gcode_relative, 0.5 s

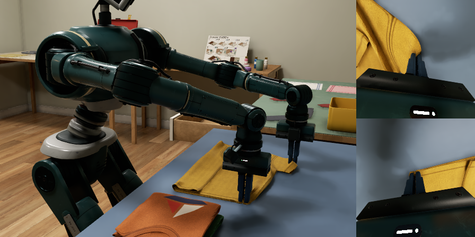R 530 -150 815, -1 0 -100, -100 0 1, 4. L 606 158 823, 0 1 -100, 100 0 0, 3. Base. Camera 746 -1079 1262, -38 89 -25, 92 40 1

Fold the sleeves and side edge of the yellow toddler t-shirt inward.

T1 G91 G1 X-0.5 Y-0.2 Z7.9 A0.0 B0.0 C0.0 S2.1
T2 G91 G1 X-0.9 Y5.9 Z36.3 A-0.3 B0.4 C0.0 S1.7
